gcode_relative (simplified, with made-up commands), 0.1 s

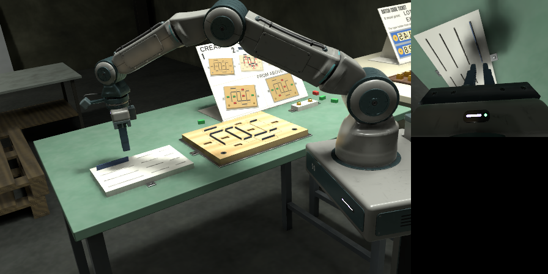R 673 -248 70, 0 1 -100, 15 -99 -1, 16. Base. Camera 554 857 517, -10 -92 -38, -98 15 -10

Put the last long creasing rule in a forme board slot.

G91 G1 X10.5 Y2.2 Z-6.4 A0.1 B-0.1 C3.6 S15.8
